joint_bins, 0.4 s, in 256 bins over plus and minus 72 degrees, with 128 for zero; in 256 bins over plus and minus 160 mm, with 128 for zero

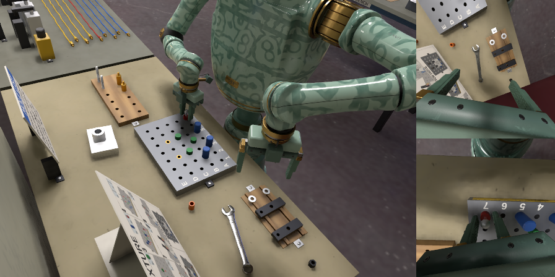R joints 15 28 -59 123 72 -130 108, 241 -110 910, 1 0 -100, -8 100 0, 32. L joints 114 66 -124 116 -114 89 -118, 386 333 1106, -1 1 -100, -65 76 1, 110. Torso joints 472. Base. Camera 871 563 1681, -54 -47 -69, -72 68 10

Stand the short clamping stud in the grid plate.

136 134 130 141 154 110 145 73 128 128 128 128 128 128 128 255 128 128 128 128
